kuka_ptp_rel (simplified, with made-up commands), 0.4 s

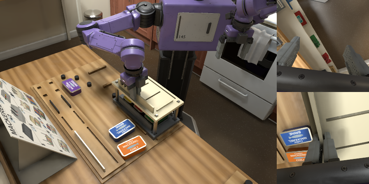R joints 74 66 116 107 -41 -129 49, 471 -300 146, -5 7 -100, -61 79 9, 10. L joints 142 40 69 123 100 100 -138, 346 96 258, 0 0 -100, 0 100 0, 94. Torso joints 750. Base. Camera 1132 -341 757, -74 6 -67, 4 100 4

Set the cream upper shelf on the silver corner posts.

R: PTP_REL {A1 -0.78, A2 0.08, A3 -0.13, A4 0.05, A5 -1.26, A6 1.18, A7 -0.94}
R: GRIP(0.0)
L: PTP_REL {A1 -0.03, A2 -0.05, A3 -0.01, A4 -0.06, A5 0.00, A6 0.00, A7 -0.02}
